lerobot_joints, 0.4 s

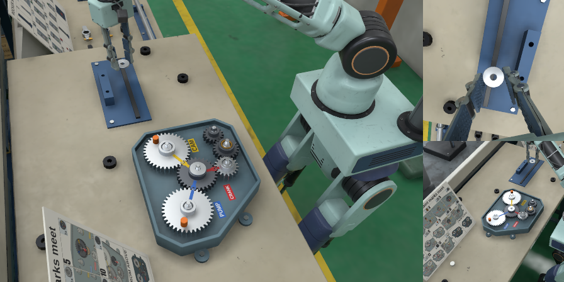R joints 21 61 -43 67 41 73 0, 476 -397 82, -5 11 -99, 90 44 0, 36. Torso joints 405. Base. Camera 605 551 828, -27 -60 -75, -94 34 7
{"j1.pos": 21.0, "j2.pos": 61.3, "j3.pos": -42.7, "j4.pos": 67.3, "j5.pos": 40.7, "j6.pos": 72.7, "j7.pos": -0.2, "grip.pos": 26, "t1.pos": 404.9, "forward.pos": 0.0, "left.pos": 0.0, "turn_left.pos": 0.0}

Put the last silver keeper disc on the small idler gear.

{"j1.pos": 20.6, "j2.pos": 60.5, "j3.pos": -44.4, "j4.pos": 66.3, "j5.pos": 40.8, "j6.pos": 75.3, "j7.pos": -0.1, "grip.pos": 18, "t1.pos": 404.1, "forward.pos": 0.0, "left.pos": 0.0, "turn_left.pos": 0.0}
